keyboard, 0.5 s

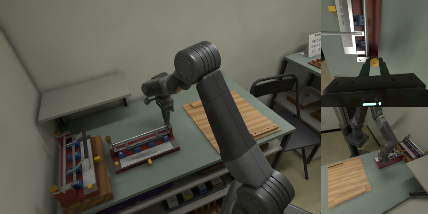R -44 725 795, 0 100 0, -46 0 89, 25. Base. Camera 851, -6 63 77, 99 10 0

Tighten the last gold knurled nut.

> r1 w1 e16 x24
